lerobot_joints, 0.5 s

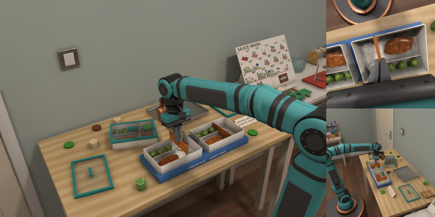R joints -10 -11 112 2 88 9, 500 80 104, -17 0 -99, 0 100 0, 3. Base. Camera -297 609 812, 74 -43 -51, -52 -85 -4
{"j1.pos": -9.5, "j2.pos": -10.6, "j3.pos": 112.3, "j4.pos": 1.6, "j5.pos": 87.8, "j6.pos": 9.5, "grip.pos": 2, "forward.pos": 0.0, "left.pos": 0.0, "turn_left.pos": 0.0}

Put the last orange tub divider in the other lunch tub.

{"j1.pos": -9.2, "j2.pos": -9.8, "j3.pos": 116.1, "j4.pos": 2.0, "j5.pos": 83.6, "j6.pos": 8.9, "grip.pos": 0, "forward.pos": -0.1, "left.pos": 0.2, "turn_left.pos": 0.0}
